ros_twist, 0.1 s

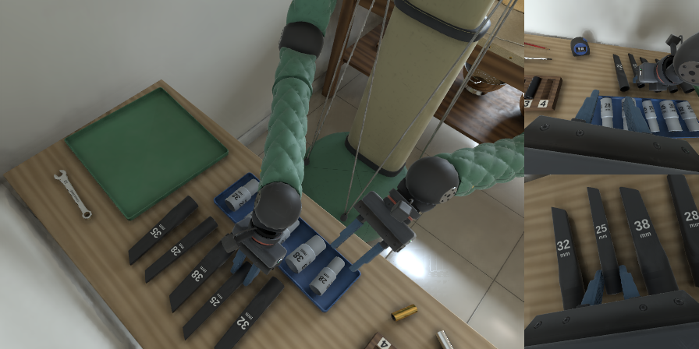R 838 124 22, 45 -1 -89, 0 -100 0, 28. L 700 269 142, 80 -17 -58, -21 -98 0, 45. Camera 1034 328 837, -42 -36 -83, -69 72 4

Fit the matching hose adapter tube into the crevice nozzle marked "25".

right_twist: {linear: {x: -0.002, y: -0.009, z: 0.123}, angular: {x: 0.00, y: 0.00, z: 0.00}}
right_gripper: {position: 0.000}
left_twist: {linear: {x: 0.000, y: -0.008, z: 0.002}, angular: {x: 0.00, y: 0.00, z: 0.00}}
left_gripper: {position: 0.045}
